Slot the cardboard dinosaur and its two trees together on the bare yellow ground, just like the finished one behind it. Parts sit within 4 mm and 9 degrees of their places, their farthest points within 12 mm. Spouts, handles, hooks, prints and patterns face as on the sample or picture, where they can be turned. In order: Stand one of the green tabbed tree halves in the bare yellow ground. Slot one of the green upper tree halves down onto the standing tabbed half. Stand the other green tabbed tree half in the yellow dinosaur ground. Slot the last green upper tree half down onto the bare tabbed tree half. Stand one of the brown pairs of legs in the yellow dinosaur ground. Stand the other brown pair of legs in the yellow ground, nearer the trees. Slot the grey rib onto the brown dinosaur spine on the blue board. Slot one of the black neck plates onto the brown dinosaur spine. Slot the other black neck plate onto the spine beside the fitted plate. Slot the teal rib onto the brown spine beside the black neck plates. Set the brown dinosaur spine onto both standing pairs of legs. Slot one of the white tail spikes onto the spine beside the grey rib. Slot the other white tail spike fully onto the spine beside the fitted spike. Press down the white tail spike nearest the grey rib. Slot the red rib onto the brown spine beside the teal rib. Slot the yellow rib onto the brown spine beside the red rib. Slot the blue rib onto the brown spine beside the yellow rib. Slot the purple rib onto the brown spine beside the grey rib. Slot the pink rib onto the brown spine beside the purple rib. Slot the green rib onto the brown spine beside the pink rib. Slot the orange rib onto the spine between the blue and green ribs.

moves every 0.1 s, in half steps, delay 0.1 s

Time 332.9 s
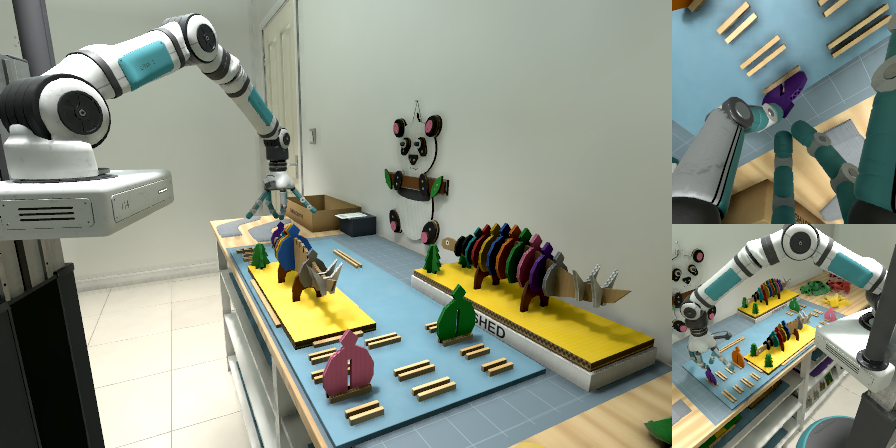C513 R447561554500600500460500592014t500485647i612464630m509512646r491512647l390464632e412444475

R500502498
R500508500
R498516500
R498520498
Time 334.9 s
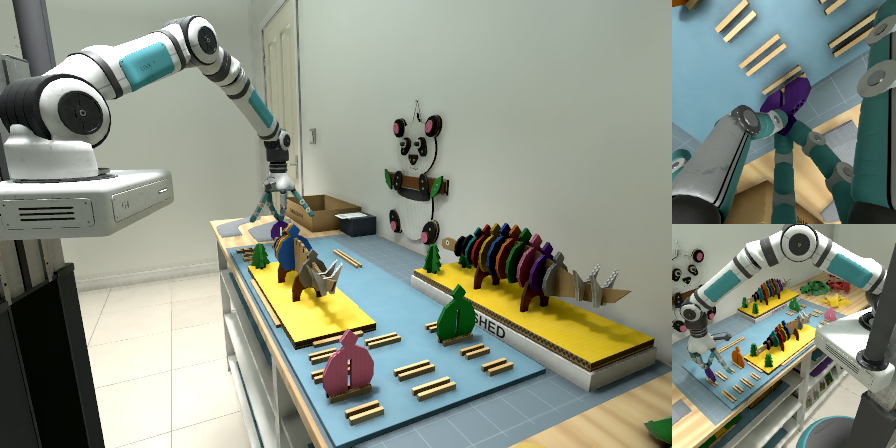C513 R447560555500600500460500592002t500492646i600468640m506508646r494508646l399467639e412444476

R502388486500502500500
R509386464500518500500
R514398440500536500500
R521418419500552500500
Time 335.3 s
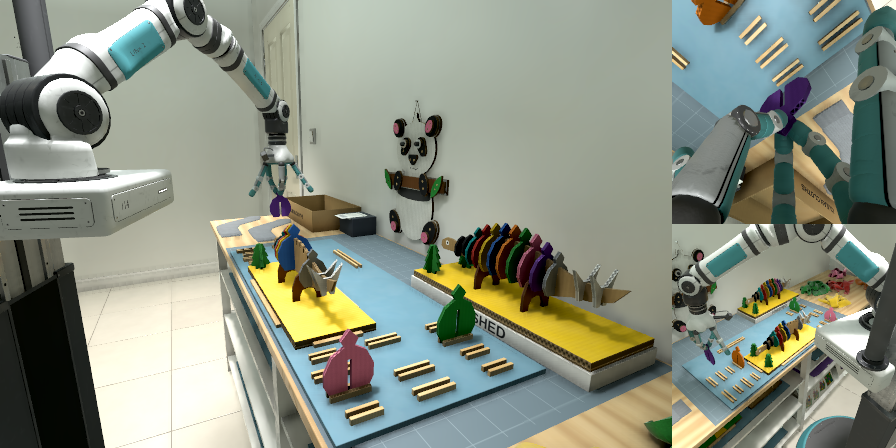C513 R449537549500600500469500595002t500492646i595469643m506508646r494508646l402468641e410432467

R523438411498562500500
R525456407498566500500
R523470407500570500500
R523478409500572500500
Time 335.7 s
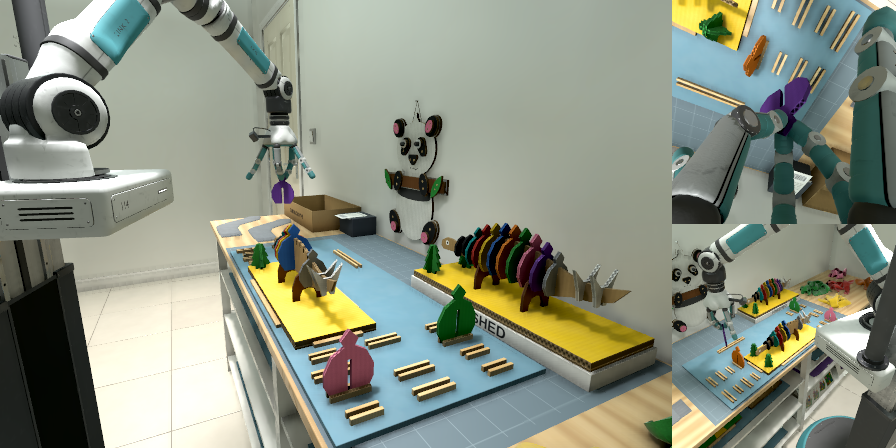C513 R454525530500600500515500599002t500492646i595469643m506508646r494508646l402468641e408418452

R523484411498572502500
R523488413498572500500
R521492415498574500500
R519494415500574500500
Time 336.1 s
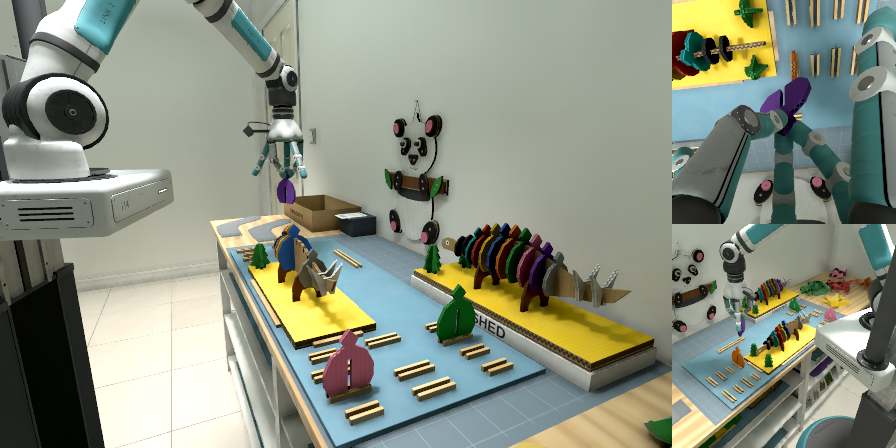C513 R460522511500600500565500576002t500492646i595469643m506508646r494508646l402468641e406411440

R521496417500574500500
R521496417500574500500
R521496417498574500500
R521496417498574500500
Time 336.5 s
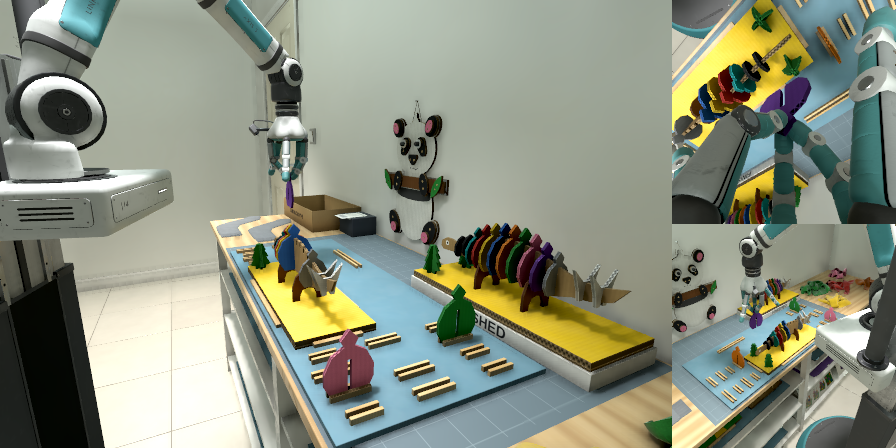C513 R464522493500600501596500528002t500492646i595469643m506508646r494508646l402468641e405407430

R521496417500574500500
R521496415500572498500
R521496411498572500500
R523496409498572500500
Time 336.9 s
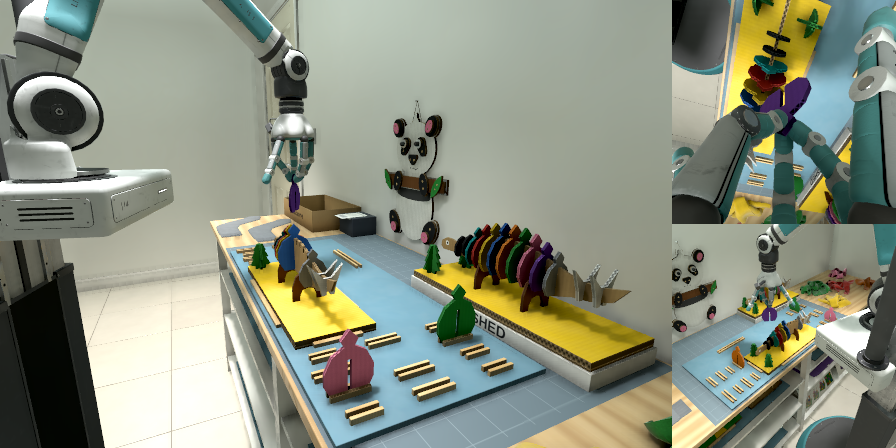C513 R470521475500600500596500473002t500492646i595469643m506508646r494508646l402468641e402404422

R525498407500572500500
R525500401500570500500r512482486l499500499
R525504399498566498500
R525516401498558498500
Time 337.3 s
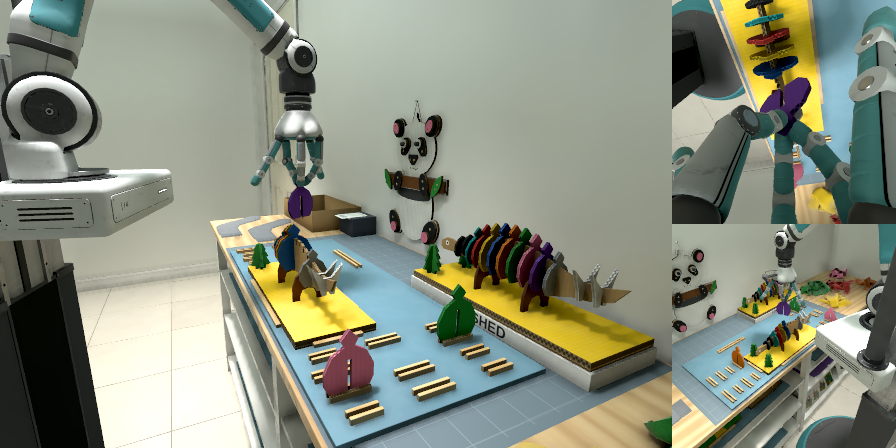C513 R475522454500600501568501427002t500492646i595470643m506508646r494508646l402468642e400402415

R523530411498548500500
R516546437498532500500
R509554464500518500500
R503544484
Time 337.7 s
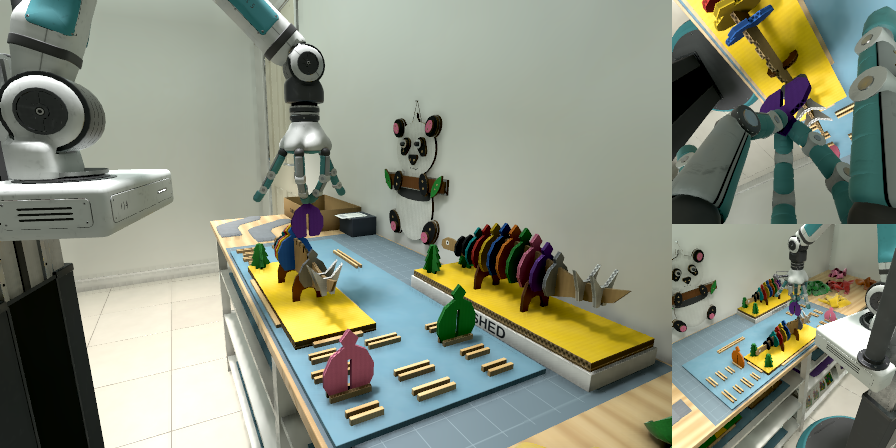C513 R480530438500600500542500409002t500492646i595470643m506508646r494508646l405469643e404403413

R498528494
R498512498
hold
R498498498500500498500
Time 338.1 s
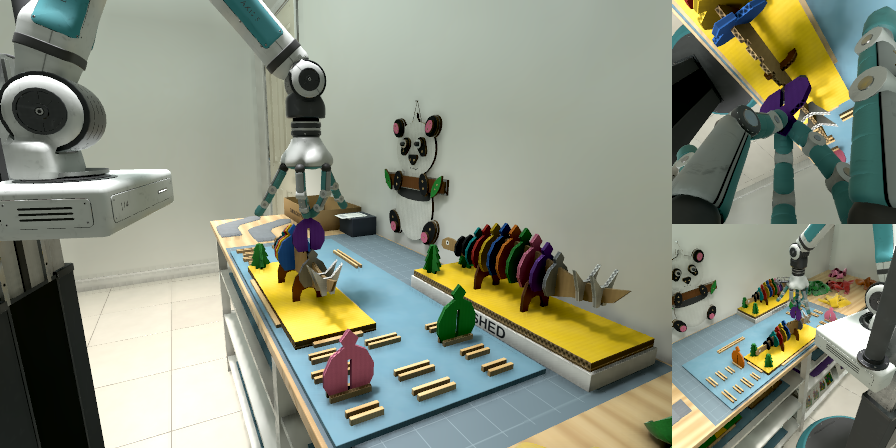C513 R480535437500600500540500408002t500492646i595470643m506508646r494508646l405469643e408404414

hold
hold
hold
R496498498498498500500
R496500498
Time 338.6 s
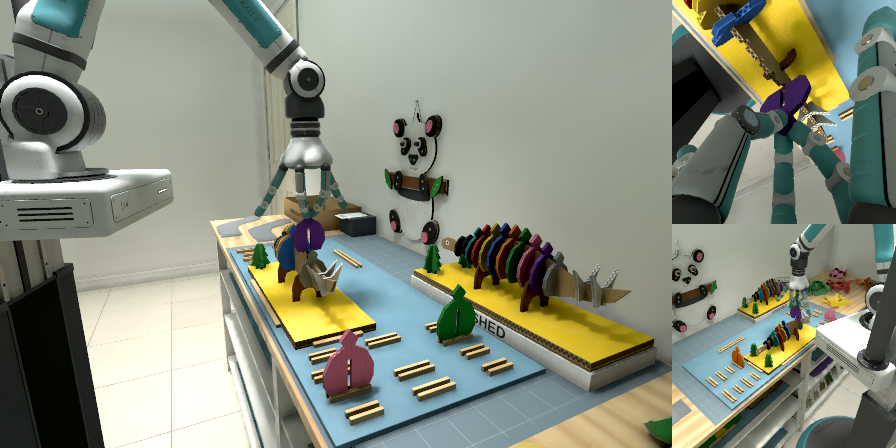C513 R480535437500600500540500408002t500492646i595470643m506508646r494508646l405469643e408404414

R496502498498498498500
R498504498
hold
R498502496t500520486r512482485
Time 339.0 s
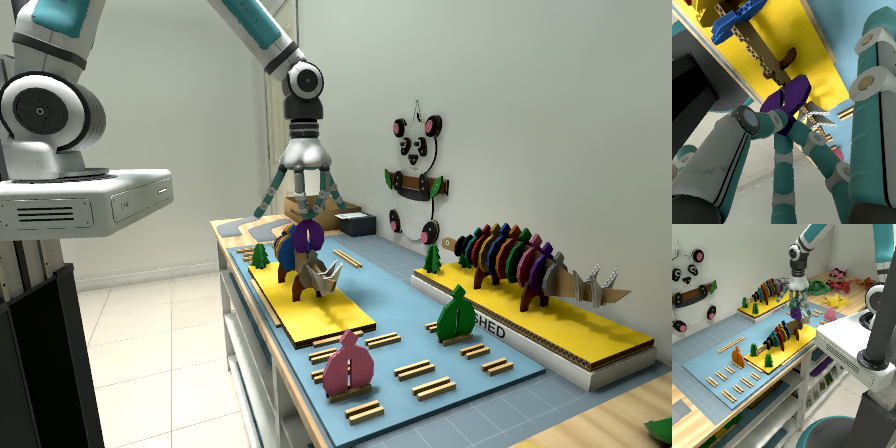C513 R480536437501600498541498409002t500492646i595470643m506508646r494508646l405469643e408404414

R498504496
R498508496
R498508498
R498510498
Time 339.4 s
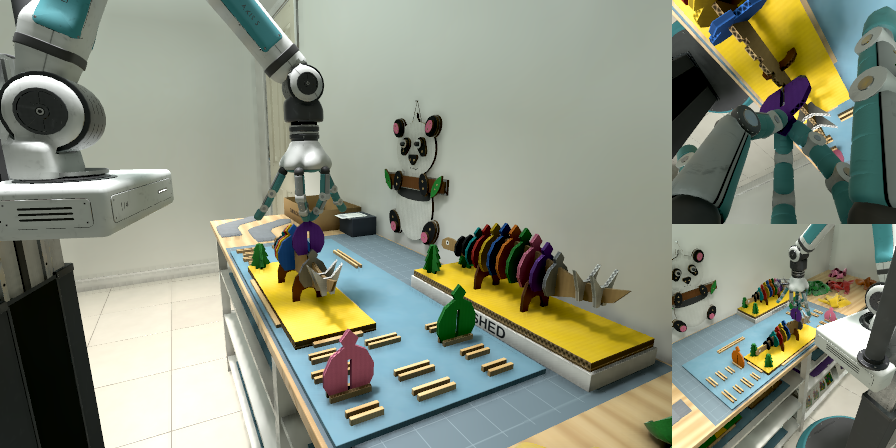C513 R480537437501600498541498409002t500492646i595470643m506508646r494507646l405469643e409405414

R498510498
R498510498
R498512498
R498512496
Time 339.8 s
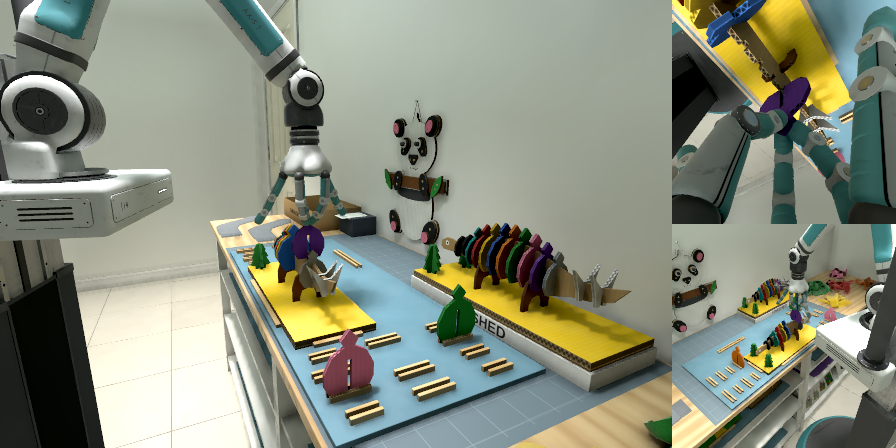C513 R480539437501600498541498409002t500492646i595470643m506508646r494507646l405469643e410405415

R498512496
R498512498
R498514498
R498514498500500502500
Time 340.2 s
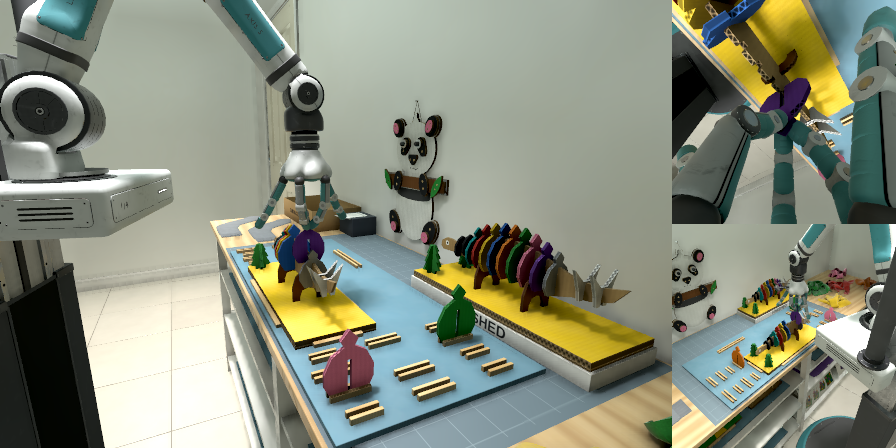C513 R480542437501600498541498409002t500492646i595470643m506508646r494507646l405469643e412406415

R498514498
R500512498
R500512498
R500512498
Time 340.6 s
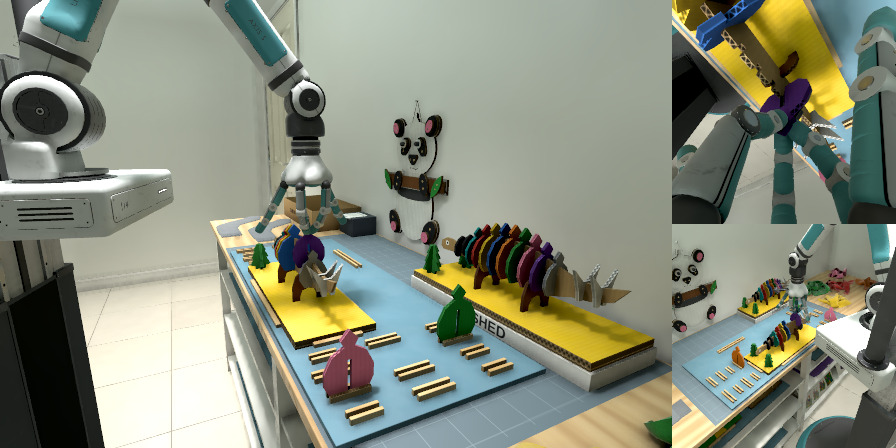C513 R480544437500600498541498409002t500492646i595470643m506508646r494507646l405469643e414407416

R498514498
R498514498500500502500
R498512498
R500512496
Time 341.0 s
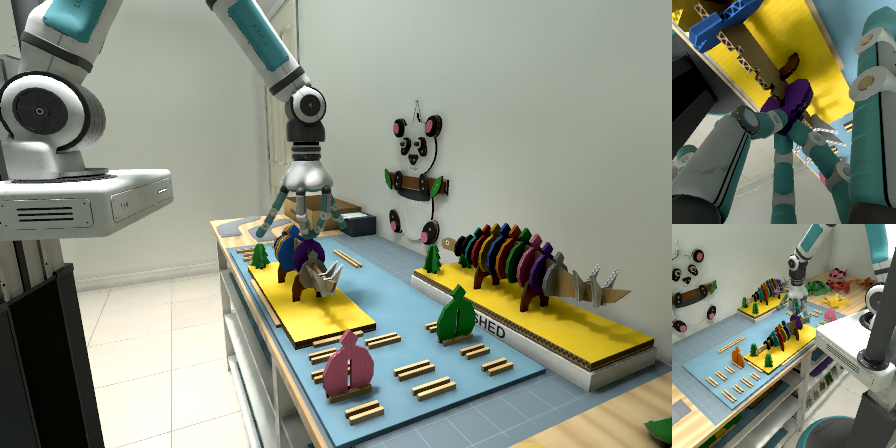C513 R480547437500600498541499409002t500492646i595470643m506508646r494507646l405469643e417408417

R500512496
R498514498
R498512498
R498512498
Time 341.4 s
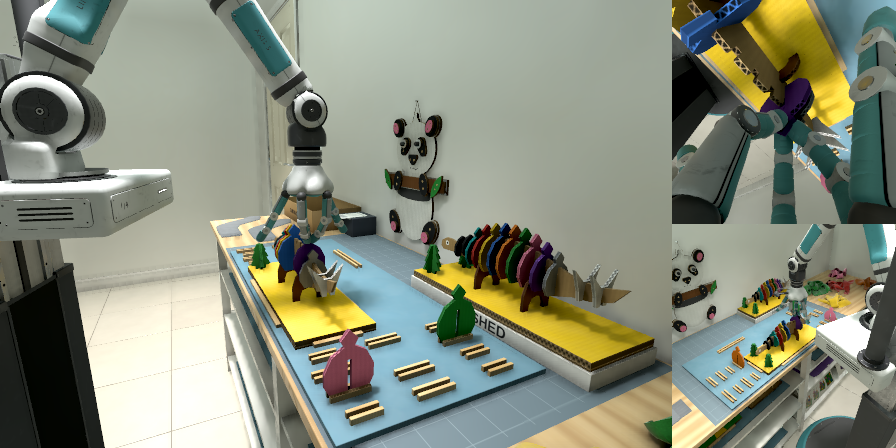C513 R480549437499600498541499409002t500492646i595470643m506508646r494507646l405469643e418409417

R498512498
R498514498
R498514498
R498512498
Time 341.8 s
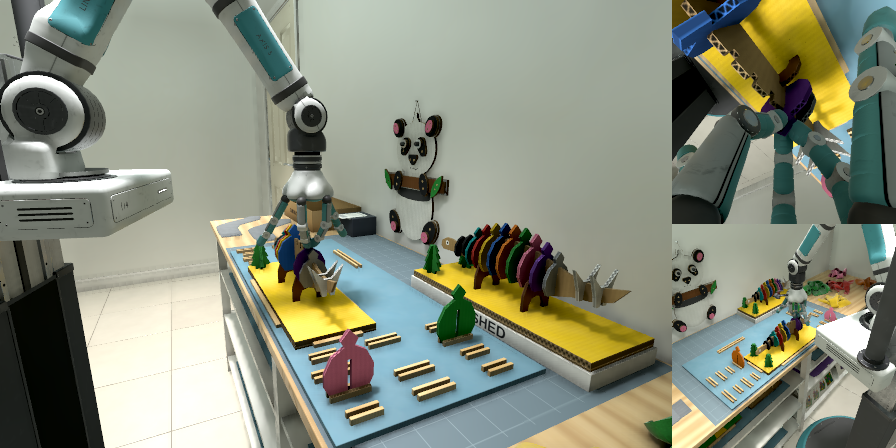C513 R480552437499600498541499409002t500492646i595470643m506508646r494507646l405469643e420410418

hold
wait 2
R498504498t500511494i503499498m494492494r506490493l498499499
R498506498t500501500i501500500m500499500r500499500l499500500
R498506498t500499500m500501500r500501500
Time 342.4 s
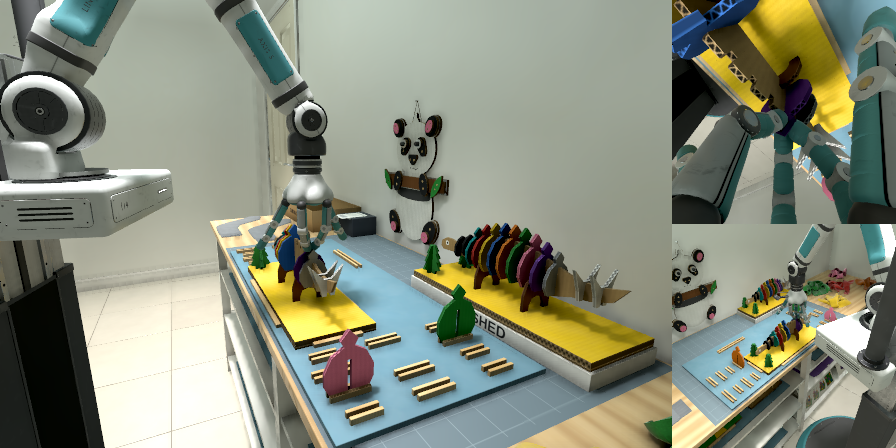C513 R480553437499600498541499409003t500491646i594470644m506508646r494508646l405469643e421410418

Rm500501500
Rt500499499m500500499r500500499
Rt500499499m501500499r499501499l498499499
Rt500496499i503499498m502502499r498502499l496498497
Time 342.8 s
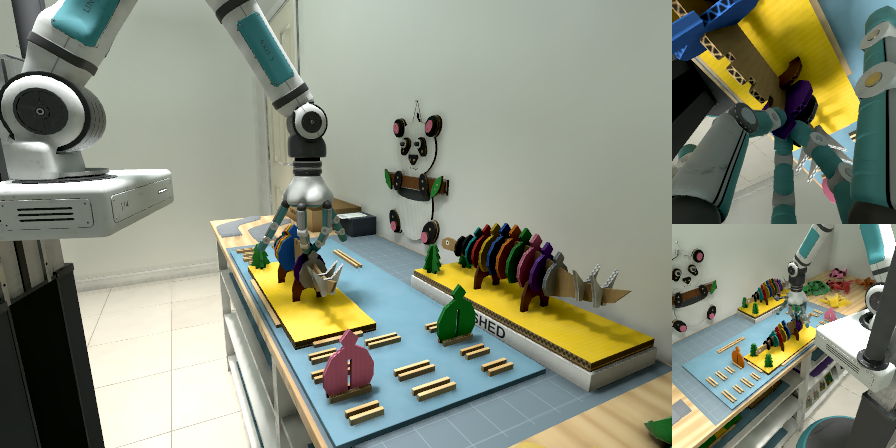C513 R480554437499600498541499409007t500489646i595470643m507510646r493509647l406470644e422411418

Rt500496500m502503500r498503500
Rt500497500m502503500r499502500l497499498
R498488498m500501501l499500500
R498476498t500499501m499499500
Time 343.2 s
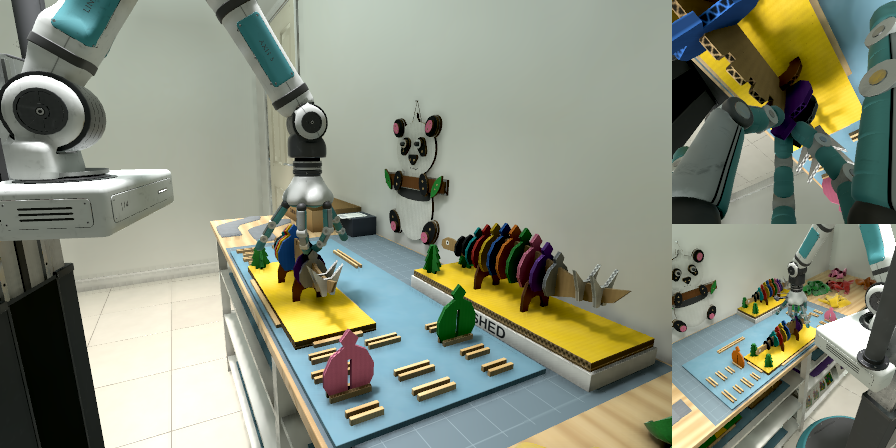C513 R480554437499600498541499409013t500486645i598469641m509512646r491512646l402468641e422411418

R500460494i506498496m499499500l494498496
R502448486i509497493m500499500
R509454464m500500501l489496491
R514468440i507497494l493498494
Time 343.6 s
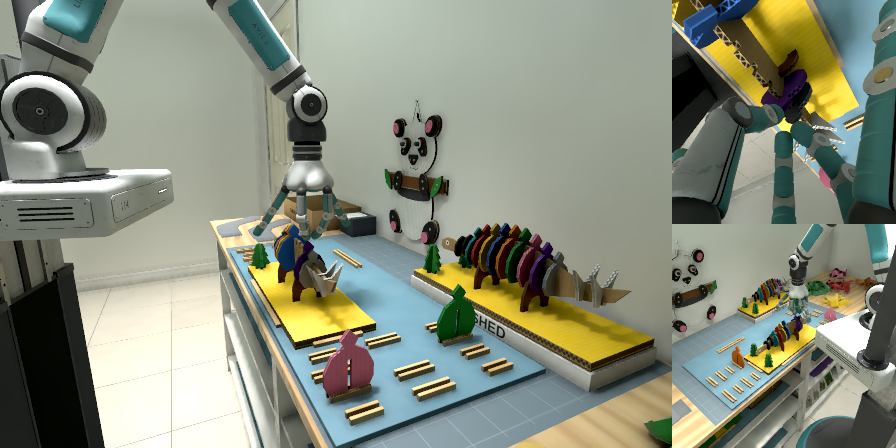C513 R481545435499600498541499409013t500486646i604467637m508512646r491512646l399467639e416408416

R519490417t500499500i507497494l494498495
R525506403i506498495
R527516399500500498500
R525520399500502498500
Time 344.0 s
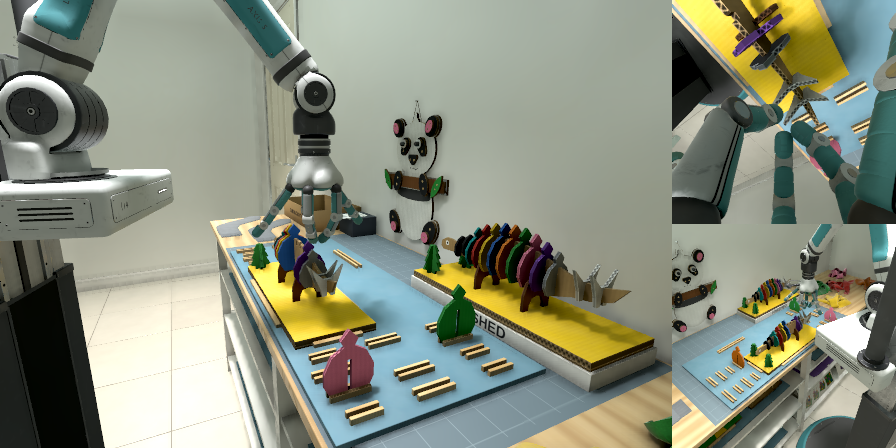C513 R486544416499600499541499409013t500485646i611464631m508512647r491512646l395466636e416407410

R523520399l496499497
R523522399500500500500i501500499
R525522399l496499497
R525520399l496499496
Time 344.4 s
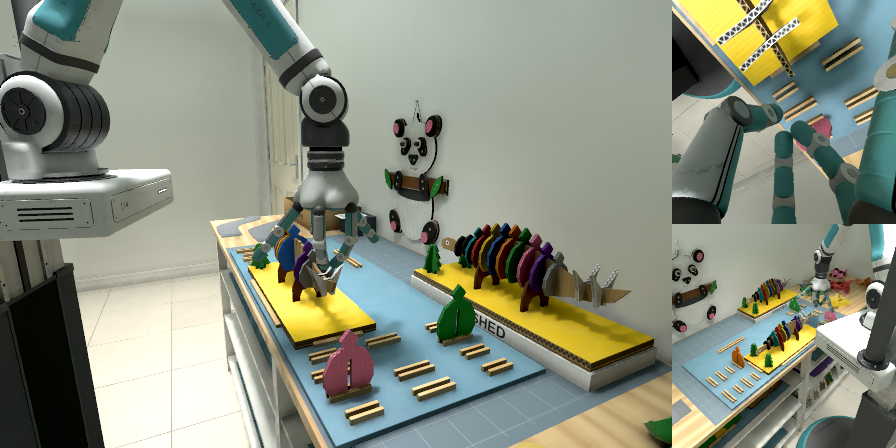C513 R491549395499600500541500409014t500485646i612464630m508512647r491512646l392465633e423410402

R523520401l496499496
R521522405500502498500i502499498
R519520417l498499498
R516518433
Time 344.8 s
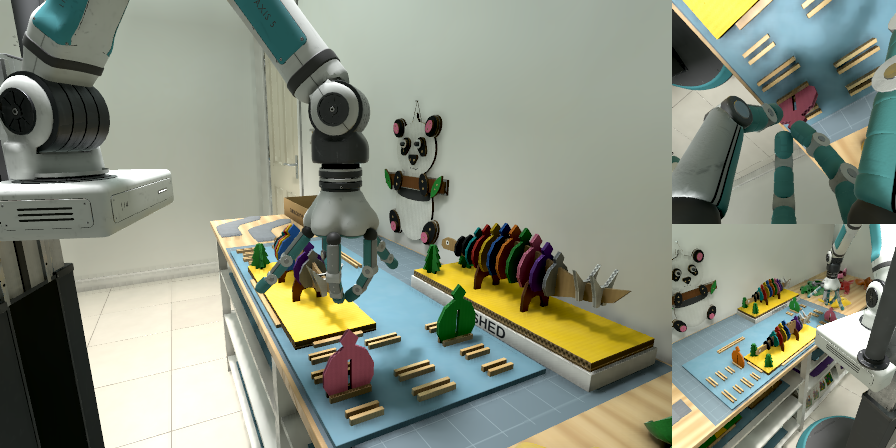C513 R497554373500600500540501408014t500485646i612464630m508512647r491512646l391465633e430415392

R509518460
R503516482l496499496
R500508494
hold
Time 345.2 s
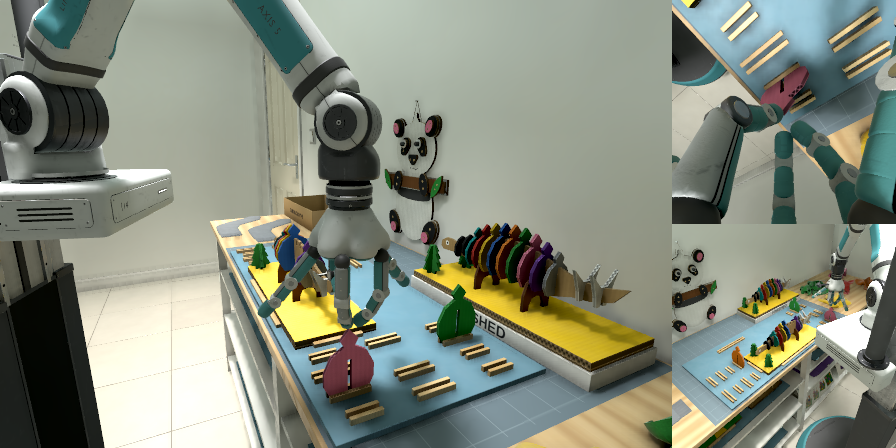C513 R499558366500600500540500408014t500485646i613463629m508512647r491512646l391465633e434419387

hold
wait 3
R498500502
R498500504
hold
